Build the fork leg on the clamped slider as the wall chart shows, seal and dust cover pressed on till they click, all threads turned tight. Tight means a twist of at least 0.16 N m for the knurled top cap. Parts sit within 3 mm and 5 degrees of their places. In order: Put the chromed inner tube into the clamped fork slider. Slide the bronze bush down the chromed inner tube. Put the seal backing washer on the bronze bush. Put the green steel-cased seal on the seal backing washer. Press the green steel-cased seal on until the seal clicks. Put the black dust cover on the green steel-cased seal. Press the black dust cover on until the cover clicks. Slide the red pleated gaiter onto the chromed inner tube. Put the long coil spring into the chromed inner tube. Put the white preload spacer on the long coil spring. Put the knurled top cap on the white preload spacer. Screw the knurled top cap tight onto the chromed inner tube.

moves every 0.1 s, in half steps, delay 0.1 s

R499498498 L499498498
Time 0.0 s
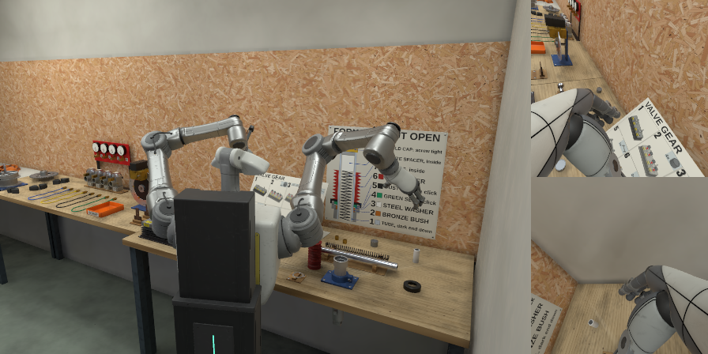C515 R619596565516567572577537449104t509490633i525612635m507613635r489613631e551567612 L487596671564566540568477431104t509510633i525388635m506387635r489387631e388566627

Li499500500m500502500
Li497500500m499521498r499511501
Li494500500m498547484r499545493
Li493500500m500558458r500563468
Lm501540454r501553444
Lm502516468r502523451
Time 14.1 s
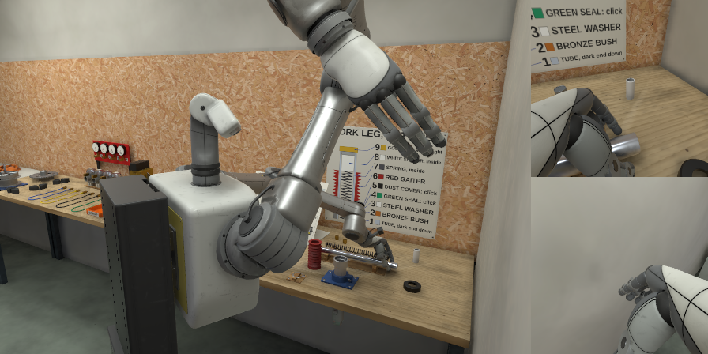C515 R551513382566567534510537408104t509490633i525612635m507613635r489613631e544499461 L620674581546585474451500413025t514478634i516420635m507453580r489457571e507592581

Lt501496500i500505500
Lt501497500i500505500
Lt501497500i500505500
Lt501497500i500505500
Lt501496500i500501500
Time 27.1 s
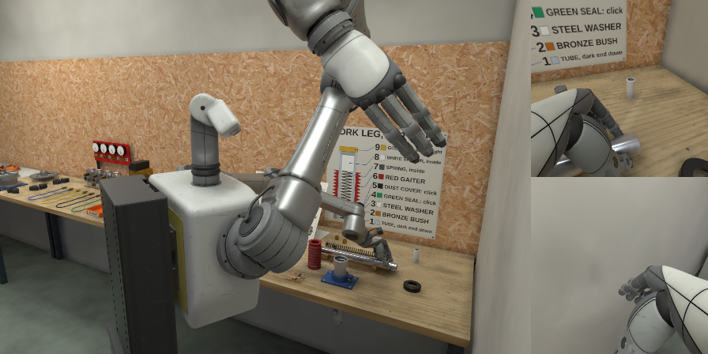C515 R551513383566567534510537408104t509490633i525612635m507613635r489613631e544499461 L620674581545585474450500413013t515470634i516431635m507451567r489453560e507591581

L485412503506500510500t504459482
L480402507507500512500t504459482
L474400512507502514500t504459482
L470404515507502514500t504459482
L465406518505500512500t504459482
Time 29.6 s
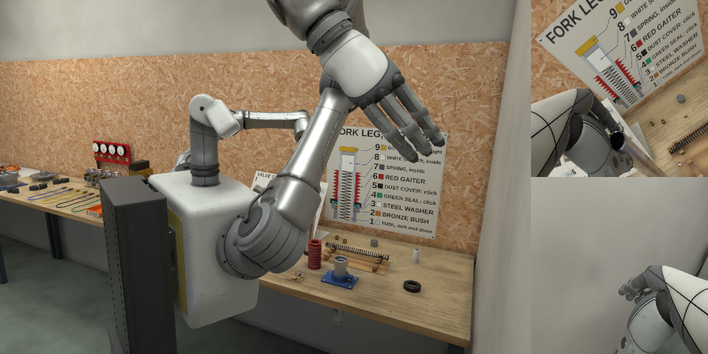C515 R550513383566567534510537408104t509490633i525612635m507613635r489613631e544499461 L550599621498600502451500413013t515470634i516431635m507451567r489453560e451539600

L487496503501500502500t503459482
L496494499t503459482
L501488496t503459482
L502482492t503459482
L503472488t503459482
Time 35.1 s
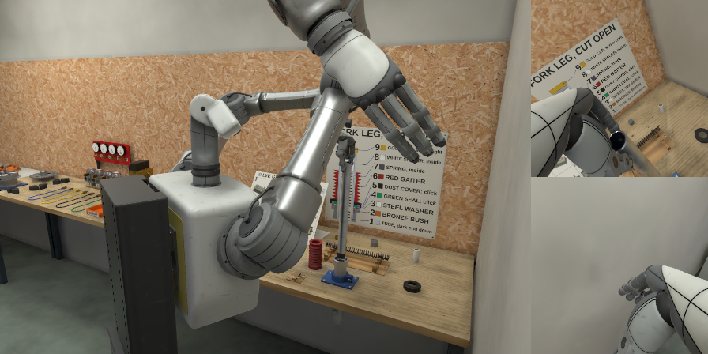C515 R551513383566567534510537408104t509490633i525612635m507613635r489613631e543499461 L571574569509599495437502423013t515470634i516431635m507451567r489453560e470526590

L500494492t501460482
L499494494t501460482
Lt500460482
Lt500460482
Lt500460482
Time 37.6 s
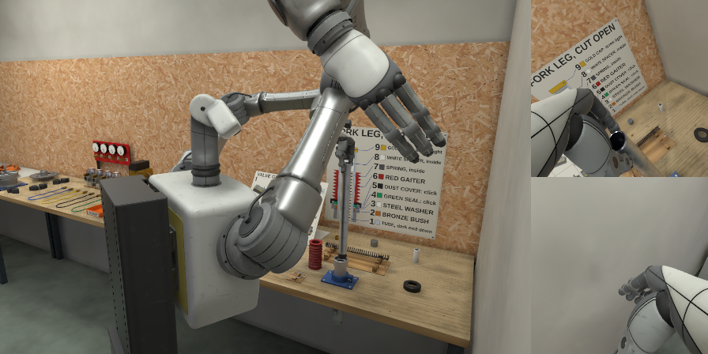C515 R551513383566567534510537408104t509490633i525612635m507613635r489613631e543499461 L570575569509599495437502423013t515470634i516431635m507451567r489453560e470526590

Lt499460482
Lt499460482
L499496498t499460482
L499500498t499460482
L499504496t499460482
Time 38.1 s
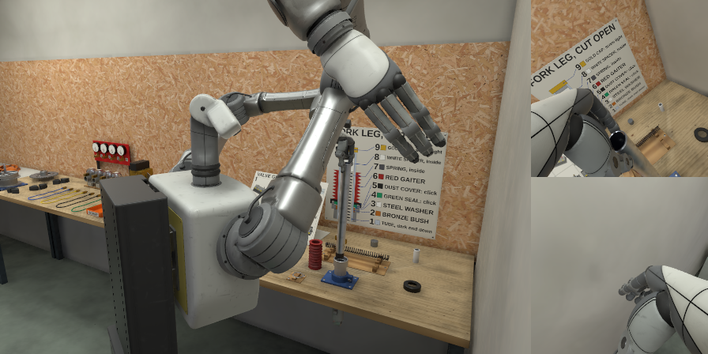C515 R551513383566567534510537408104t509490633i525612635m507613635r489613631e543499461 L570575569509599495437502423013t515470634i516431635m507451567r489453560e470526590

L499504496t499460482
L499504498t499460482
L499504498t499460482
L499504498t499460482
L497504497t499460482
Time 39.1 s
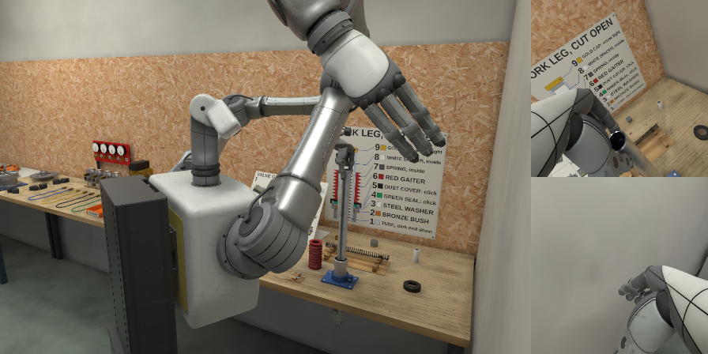C515 R551513383566567534510537408104t509490633i525612635m507613635r489613631e543499461 L570581569509599495437502423013t515470634i516431635m507451567r489453560e471527591

L499504498t499460482e504506501
L499502498t499460482e504504501
L499504498t499460482e504504501
L499502498t499460482
L497498495t499460482
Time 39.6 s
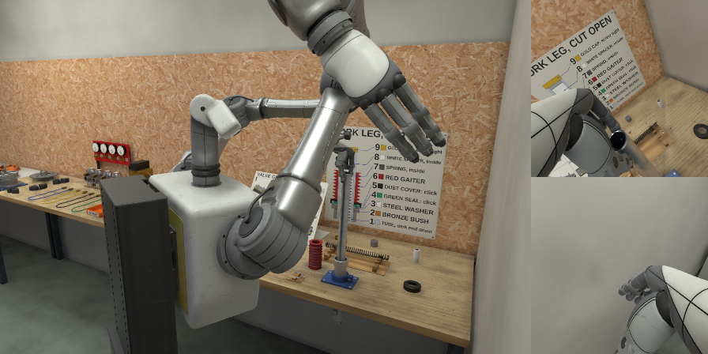C515 R551513383566567534510537408104t509490633i525612635m507613635r489613631e543499461 L570584569509599495437502423013t515470634i518431635m507451567r489453560e471528591

Lt499460482
Lt499460482
Lt499460482
L496502499t499460482
L494520501t499460482
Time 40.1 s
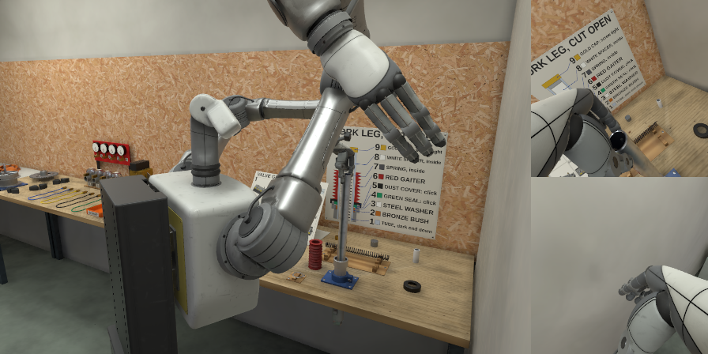C515 R551513383566567534510537408104t509490633i525612635m507613635r489613631e543499461 L570585569509599495437502423013t515470634i518431635m507451567r489453560e471529591

L493542502t499460482
L493562502t499460482
L493574502t499460482
L496578501t499460482
L497576497t500460482
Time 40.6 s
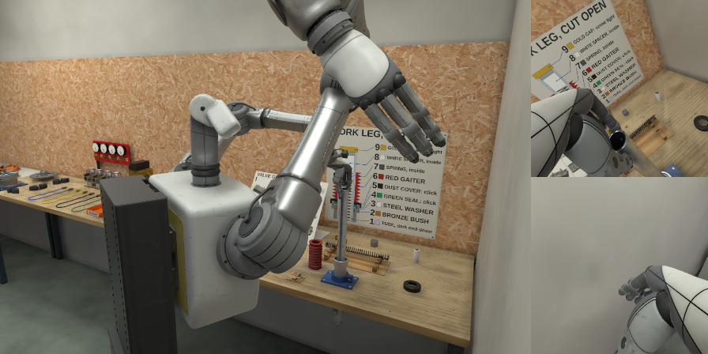C515 R551513383566567534510537408104t509490633i525612635m507613635r489613631e543499461 L569600570509599495437502423013t515470634i518431635m507451567r489453560e472534593

L497572497t500460482e519528505
L499558498t500460482e518522502
L496540499t500460482
L496524499t500460482
Lt500460482
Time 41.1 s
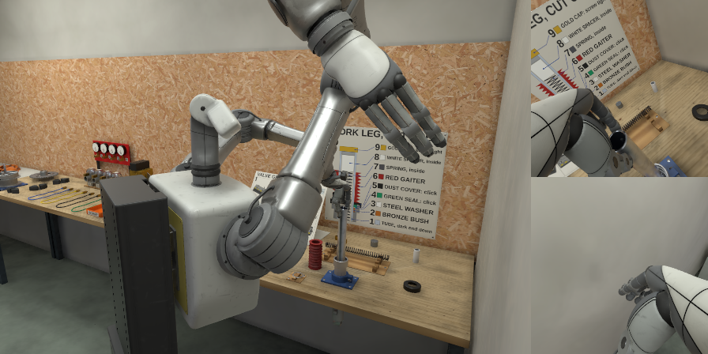C515 R551513382566567534510537408104t509490633i525612635m507613635r489613631e543499461 L569617570509599495436502423013t515470634i518431635m507451567r489453560e475541595

L498498500t500460482
Lt500460482
Lt500460482
L499496498t499476492i502523491
Lt500498500i500502500
Lt500501500i500499500
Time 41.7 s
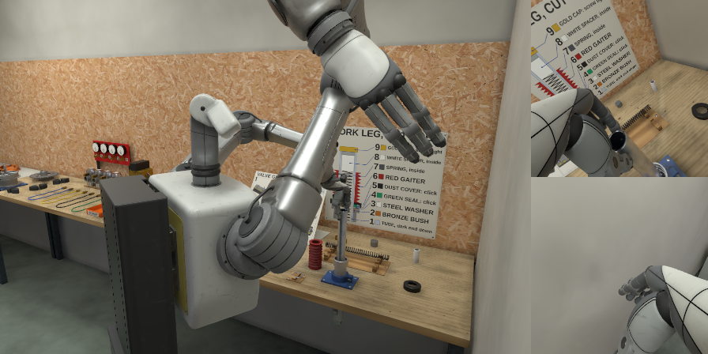C515 R551513383566567534510537408104t509490633i525612635m507613635r489613631e543499461 L569618570509599495437502423014t515471634i518430635m507451567r489453560e476542595

Li501499500
Lt500500499
Li501500500
Lt499503500i500496500
Lt499508500i499490500m500501505r500502505
Lt498510500i498488500m500502508r500503507
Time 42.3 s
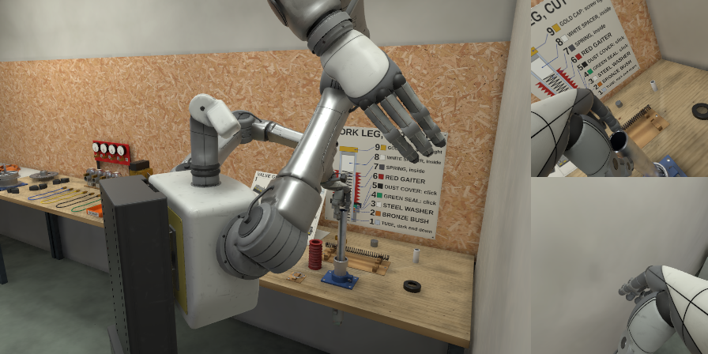C515 R551513383566567534510537408104t509490633i525612635m507613635r489613631e544499461 L569618570509599495437502423018t515474634i519427635m507451567r489453560e476542595

Li498491500m500501509r500503507
Li499496500m500500507r500501506
hold
Lm500500503r500500503
hold
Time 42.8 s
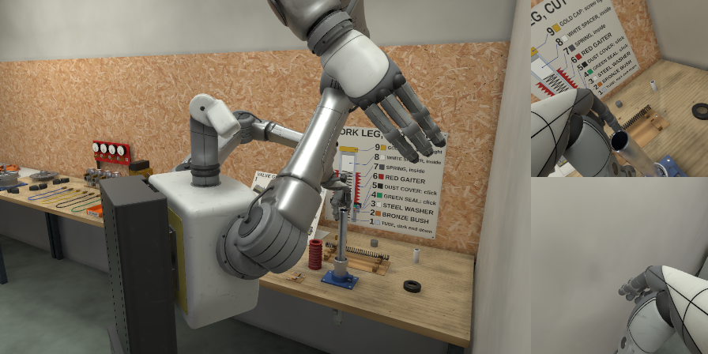C515 R551513383566567534510537408104t509490633i525612635m507613635r489613631e544499461 L569618570509599495437502423033t513483634i517415635m507453579r489456570e476542595

hold
hold
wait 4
L498498500
hold
hold
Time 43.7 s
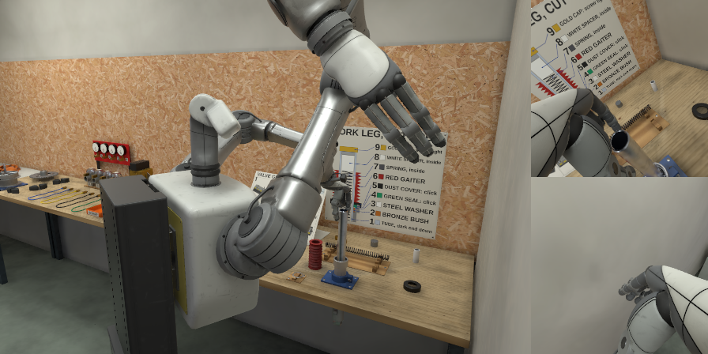C515 R551513383566567534510537408104t509490633i525612635m507613635r489613631e544499461 L569618570509599495437502423033t513484634i517415635m507453580r489456571e476542595

hold
L493476504t500501501i500498500
L483456512
L463446526t500501500
L446450543500500498500
L441466564499492494500
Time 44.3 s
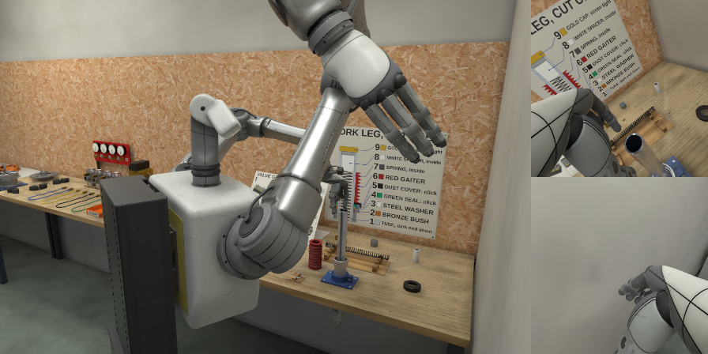C515 R551513382566567534510537408104t509490633i525612635m507613635r489613631e543499461 L565611574509599495437502423035t513485634i517414635m507453580r489456571e469539596

L446488579496482491500
L452508587495476488500e427512513
L455514592493472486500e427514511
L455516590494472484500e434518509
L454516590494472482500e439518506
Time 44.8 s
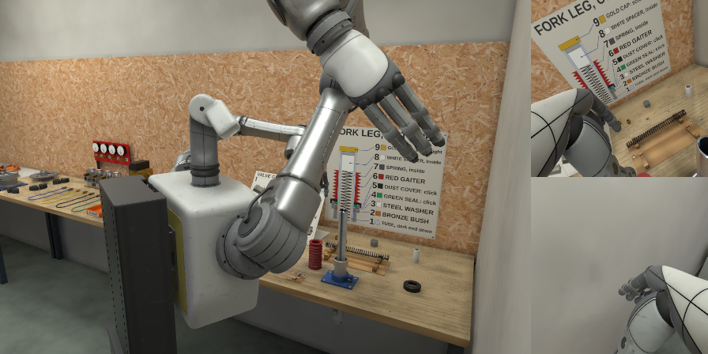C515 R551513383566567534510537408104t509490633i525612635m507613635r489613631e544499461 L552609595519598493450504413036t513485634i517414635m507453580r489456571e448541600

L454516590496470485500
L454516590496470485500
L456516588496472485500
L456516588494472484500
L456514586494472484500
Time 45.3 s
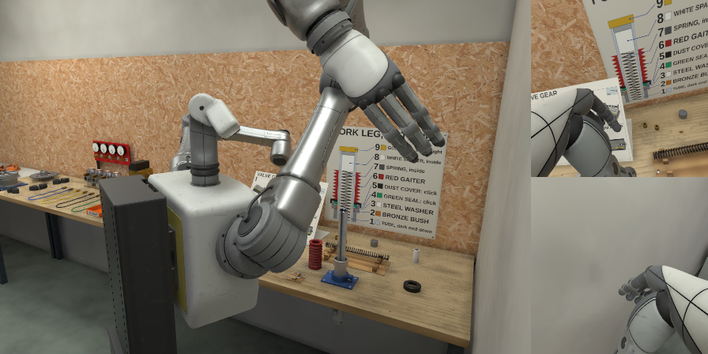C515 R550513383566567534510537408104t509490633i525612635m507613635r489613631e544499461 L541613620535593495475505403036t513485634i517413635m507453580r489456571e432545601

L458514580496474485500
L462512571497478487500
L469510560498480489500
L477506546498484491500
L484504531499488494500
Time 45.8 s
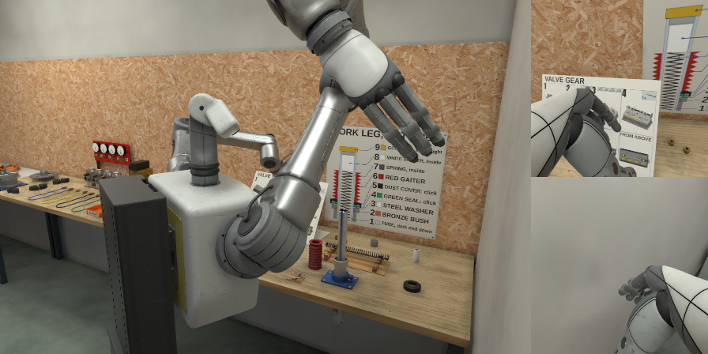C515 R550513383566567534510537408104t509490633i525612635m507613635r489613631e544499461 L531617641548588500497501400036t513485634i517413635m507453580r489456571e424549601

L490500516
hold
L499496496500500500500
hold
hold
L500498498
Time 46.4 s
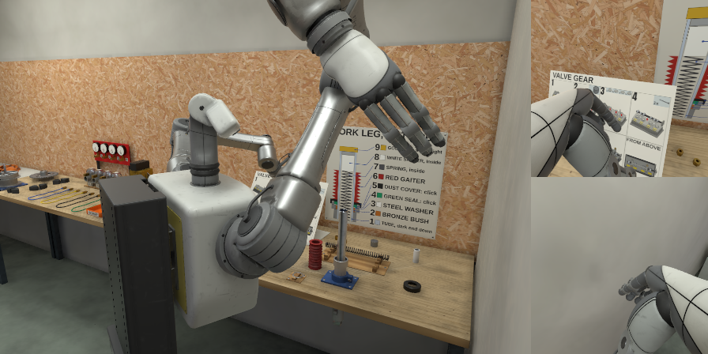C515 R551513383566567534510537408104t509490633i525612635m507613635r489613631e544499461 L529618646550587502503500400036t513485634i517413635m507453580r489456571e423549601

hold
B499503500
B498511500
B495522501
B492533501
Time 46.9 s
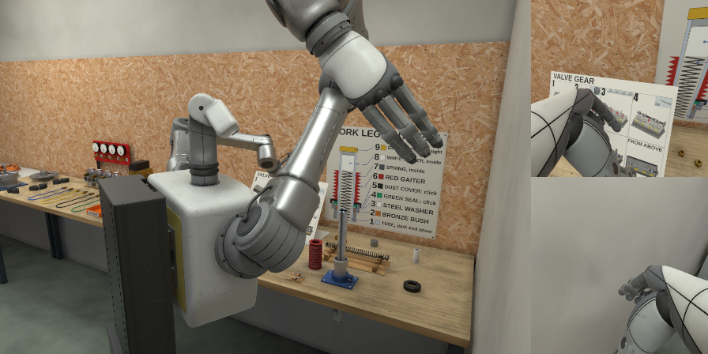C515 R550513384566567534510537408104t509490633i525612635m507613635r489613631e542499462 L528618647550587502503501400036t513485634i517413635m507453580r489456571e422549602

B490544502
B489552502
B488556502
B487558502
B486559502
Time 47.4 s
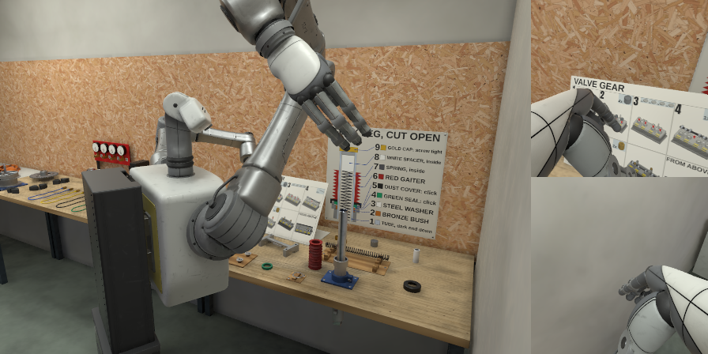C515 R531513405566567534511537408104t509490633i525612635m507613635r489613631e526499480 L508619668550587502503500400036t513485634i517413635m507453580r489456571e405549619

B487556502
B489551502
B490544502
B492535501
B495523501
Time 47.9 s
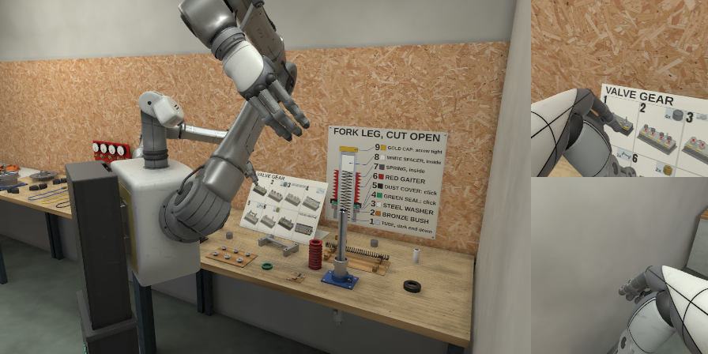C515 R511513426565567535511537408104t509490633i525612635m507613635r489613631e505499502 L487619688550586502504500400036t513485634i517413635m507453580r489456571e383549640

B498511500
hold
hold
hold
hold
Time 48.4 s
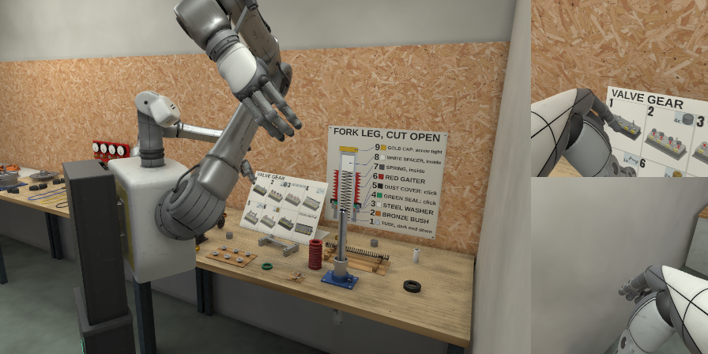C515 R510513427565567535511537408104t509490633i525612635m507613635r489613631e501499506 L485618690550587502504501400036t513485634i517413635m507453580r489456571e379549645

hold
hold
hold
hold
hold
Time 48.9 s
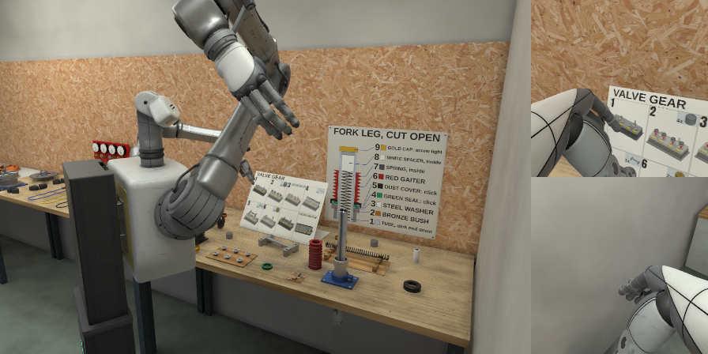C515 R509513428565567535511537408104t509490633i525612635m507613635r489613631e501499506 L484618691550587502504500400036t513485634i517413635m507453580r489456571e379549645

hold
L484512508500496500500
L466526521500490498500
L449540531500486498500
L439550539500484498500
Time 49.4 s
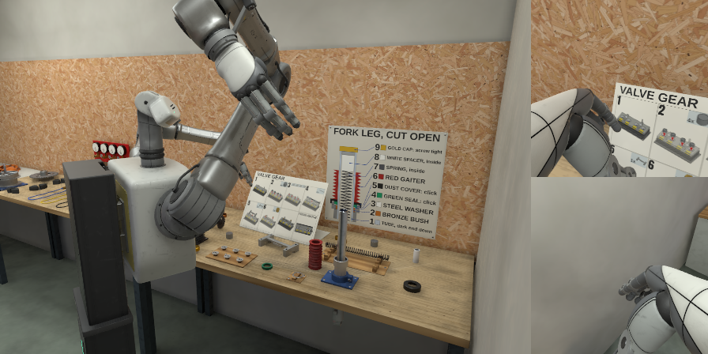C515 R509513428565567535511537408104t509490633i525612635m507613635r489613631e501499506 L480622694551586505508500400036t513485634i517413635m507453580r489456571e378550645

L434556544500484498500
L434558544502482499500
L432558543502480499500
L431558545500480498500
L431558545500480498500
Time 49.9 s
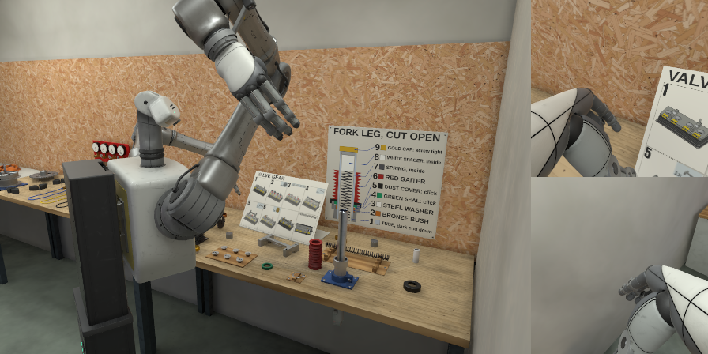C515 R509513428565567535511537408104t509490633i525612635m507613635r489613631e501499506 L462638707551585513525500403036t513485634i517413635m507453580r489456571e373554644

L431558545502480499500
L432558543502480499500
L432558543500482498500e513520507
L434556544500482498500
L439552541502482499500
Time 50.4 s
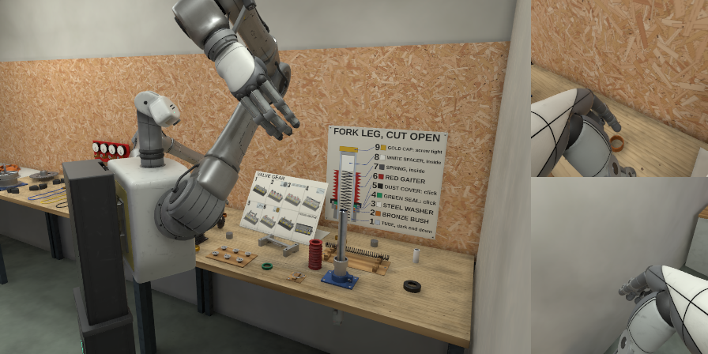C515 R509513428565567535511537408104t509490633i525612635m507613635r489613631e501499506 L444655720550584522541500409036t513485634i517413635m507453580r489456571e374559646

L444548536502484499500
L454538530502486499500
L464528522502490500500
L474520514500492500500
L484510506
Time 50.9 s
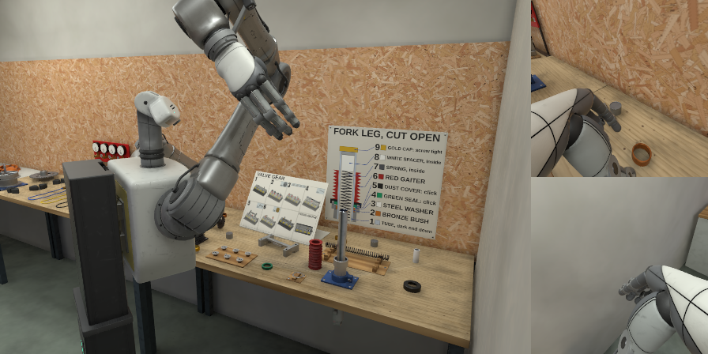C515 R509513428565567535511537408104t509490633i525612635m507613635r489613631e501499506 L432666730547583528551500414036t513485634i517413635m507453580r489456571e376566647

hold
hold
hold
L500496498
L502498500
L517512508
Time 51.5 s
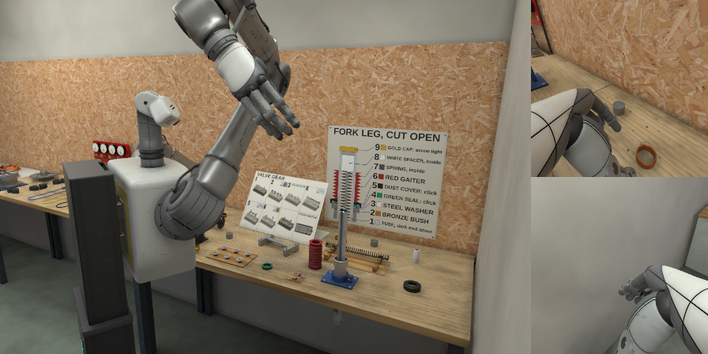C515 R509513428565567535511537408104t509490633i525612635m507613635r489613631e501499506 L431667731547583529553500415036t513485634i517413635m507453580r489456571e377567647

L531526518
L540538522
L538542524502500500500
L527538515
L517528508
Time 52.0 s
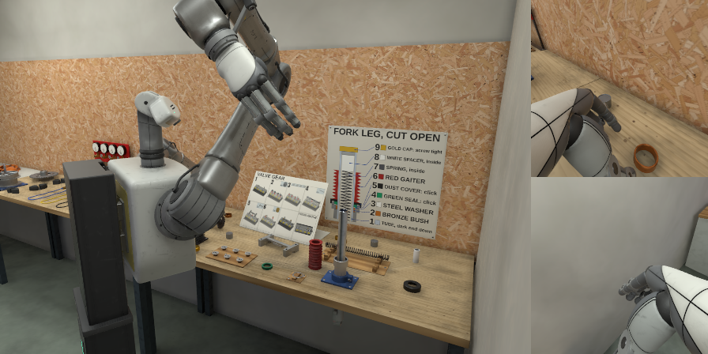C515 R509513428565567535511537408104t509490633i525612635m507613635r489613631e501499506 L439676736547583529552500415036t513485634i517413635m507453580r489456571e387576650

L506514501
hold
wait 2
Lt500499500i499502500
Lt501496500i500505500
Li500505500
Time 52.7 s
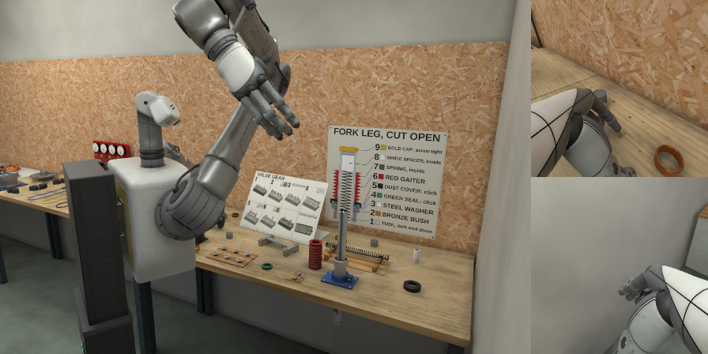C515 R509513428565567535511537408104t509490633i525612635m507613635r489613631e501499506 L440679737547583529552500415035t513485634i516414635m507453580r489456571e390580650

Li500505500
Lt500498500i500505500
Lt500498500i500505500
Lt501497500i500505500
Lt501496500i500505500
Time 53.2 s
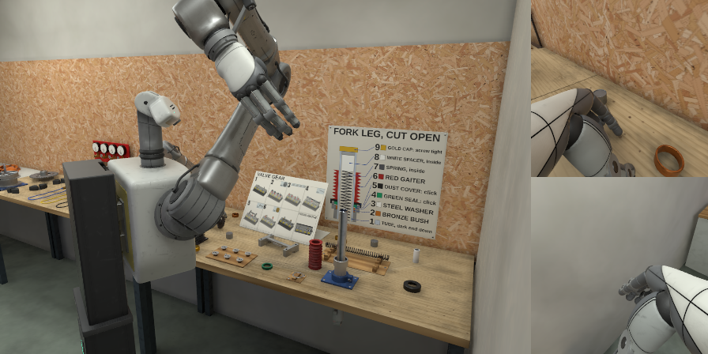C515 R509513428565567535511537408104t509490633i525612635m507613635r489613631e501499506 L440679737547583529553500415027t514480634i516422636m507453580r489456571e390580650

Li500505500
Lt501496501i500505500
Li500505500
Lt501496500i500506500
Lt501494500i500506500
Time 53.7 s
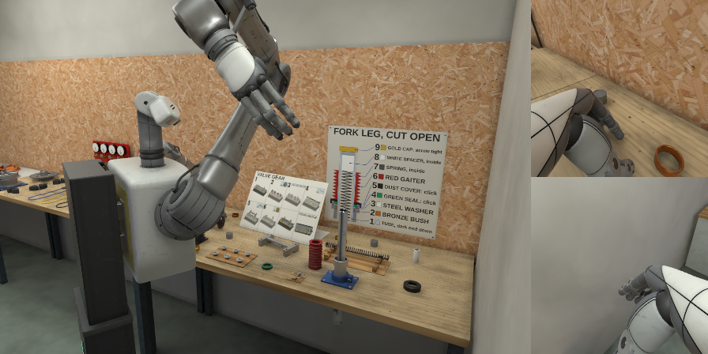C515 R509513428565567535511537408104t509490633i525612635m507613635r489613631e501499506 L440679737547583529553500415018t514475635i517429636m507453580r489456571e390580650

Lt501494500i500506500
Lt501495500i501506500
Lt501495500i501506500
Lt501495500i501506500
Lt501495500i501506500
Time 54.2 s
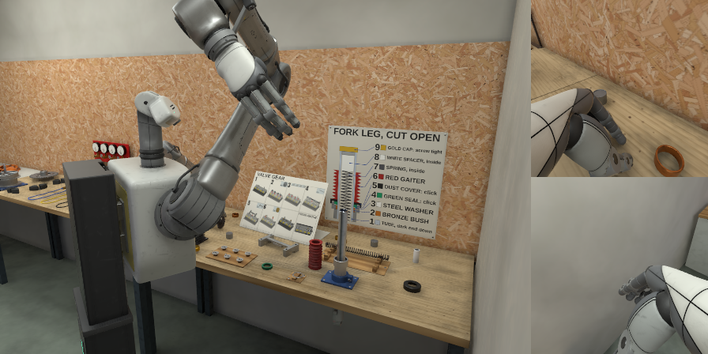C515 R509513428565567535511537408104t509490633i525612635m507613635r489613631e501499506 L440679737547583529553500415005t516468634i517439636m507453580r489456571e390580650

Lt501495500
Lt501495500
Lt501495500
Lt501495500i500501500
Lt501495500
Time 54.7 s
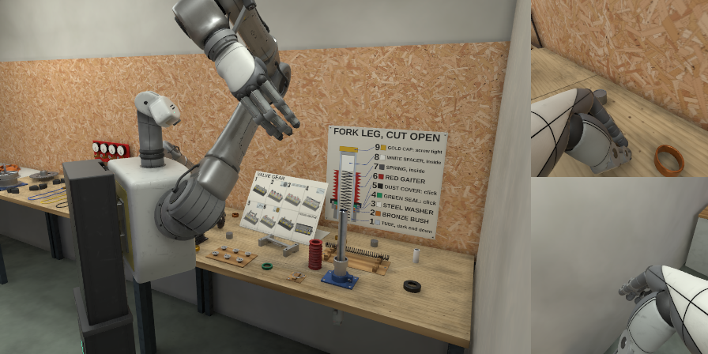C515 R509513428565567535511537408104t509490633i525612635m507613635r489613631e501499506 L440679737547583529553500415000t517460635i518444636m507453580r489456571e390580650

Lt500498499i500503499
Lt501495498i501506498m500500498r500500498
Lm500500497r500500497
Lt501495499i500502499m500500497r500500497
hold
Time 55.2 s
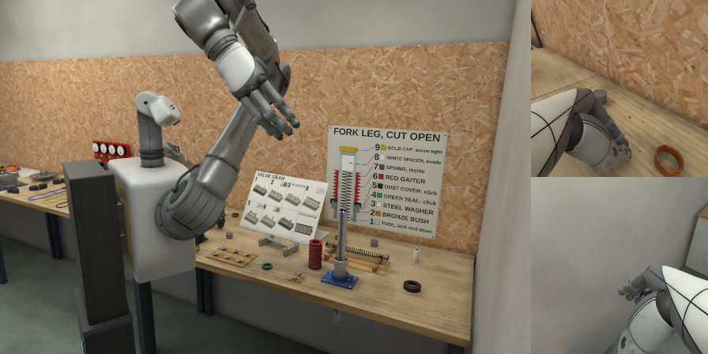C515 R509513428565567535511537408104t509490633i525612635m507613635r489613631e501499506 L440679737547583529553500415000t517459635i519447635m507453578r489456569e390580650

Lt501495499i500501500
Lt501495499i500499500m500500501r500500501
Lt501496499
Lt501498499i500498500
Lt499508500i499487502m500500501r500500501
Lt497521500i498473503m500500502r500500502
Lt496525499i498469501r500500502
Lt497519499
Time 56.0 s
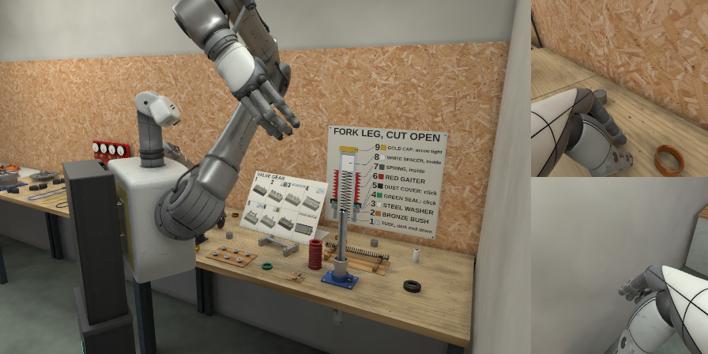C515 R509513428565567535511537408104t509490633i525612635m507613635r489613631e501499506 L440679737547583529553500415014t515472635i517431638m507453579r489456570e390580650

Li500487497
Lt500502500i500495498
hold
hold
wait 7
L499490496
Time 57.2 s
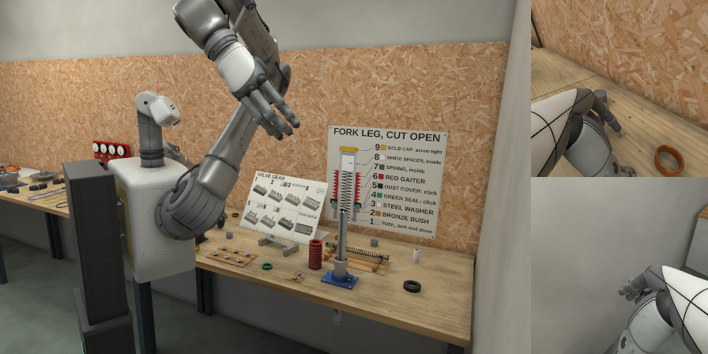C515 R509513428565567535511537408104t509490633i525612635m507613635r489613631e501499506 L440679737547583529553500415035t513485634i517413636m507453580r489456571e390580650

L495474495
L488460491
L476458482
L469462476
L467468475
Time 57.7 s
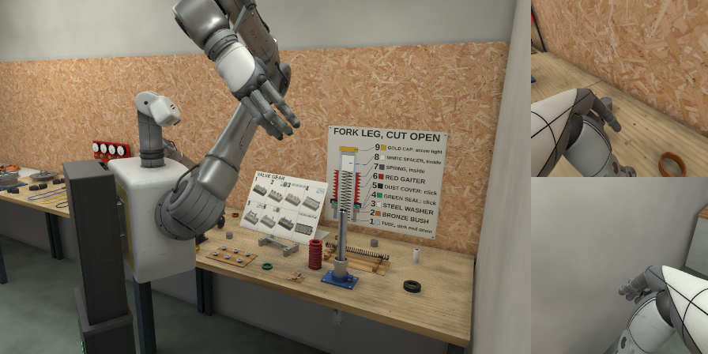C515 R509513428565567535511537408104t509490633i525612635m507613635r489613631e501499506 L437672735547583530553500415035t513485634i517413636m507453580r489456571e385574650

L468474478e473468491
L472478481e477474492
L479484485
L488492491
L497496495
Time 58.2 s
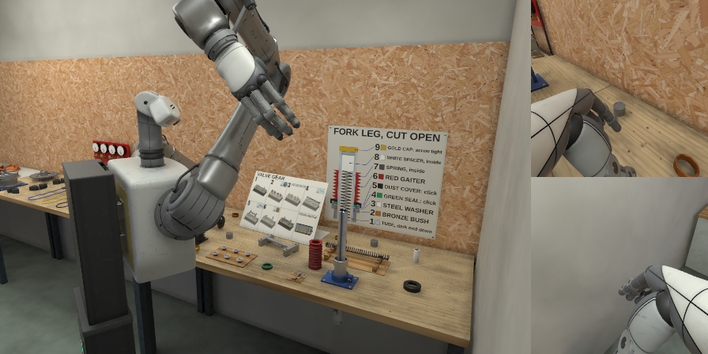C515 R509513428565567535511537408104t509490633i525612635m507613635r489613631e501499506 L430667730547583529553500415035t513485634i517413636m507453580r489456571e377567647

hold
hold
L523496497
L546496499
L560498498
L560498498
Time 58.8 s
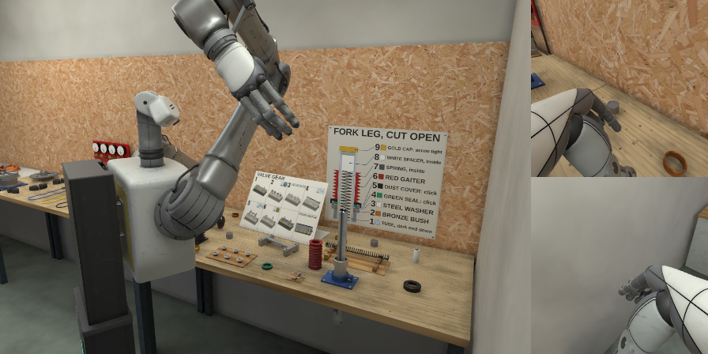C515 R509513428565567535511537408104t509490633i525612635m507613635r489613631e501499506 L436667731547583529553500415035t513485634i517413636m507453580r489456571e379568648

L552498498
L537496499
L519496496
hold
hold
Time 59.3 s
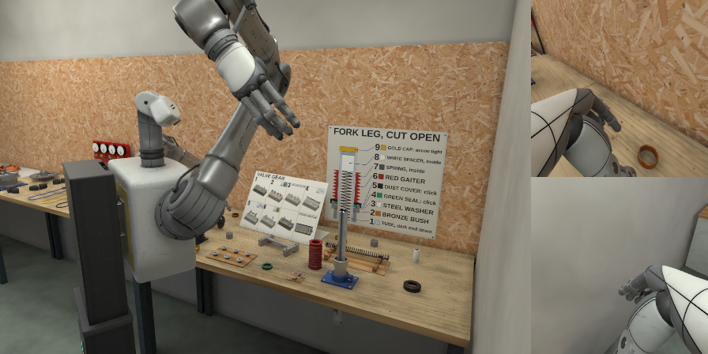C515 R509513428565567535511537408104t509490633i525612635m507613635r489613631e501499506 L446667731547583529553500415035t513485634i517413636m507453580r489456571e386570649

L511508505
L523518514
L535526519
L536530521
L531530518
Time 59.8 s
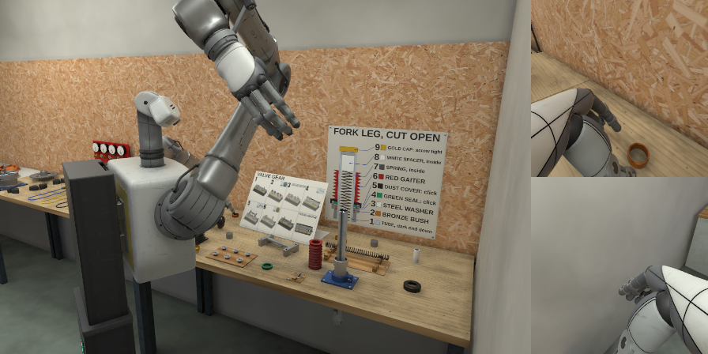C515 R509513428565567535511537408104t509490633i525612635m507613635r489613631e501499506 L452672734547583529552500415035t513485634i517413636m507453580r489456571e392575650

L524530512
L515526508
L509520504
L504508499
hold
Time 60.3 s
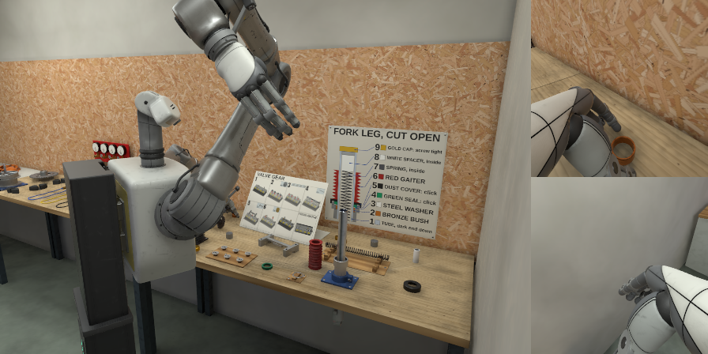C515 R509513428565567535511537408104t509490633i525612635m507613635r489613631e501499506 L457679737547583529552500415035t513485634i517413636m507453580r489456571e401584650

L499496498
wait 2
Lt501497500i500502500
Lt501494500i500505500
hold
Li500505500
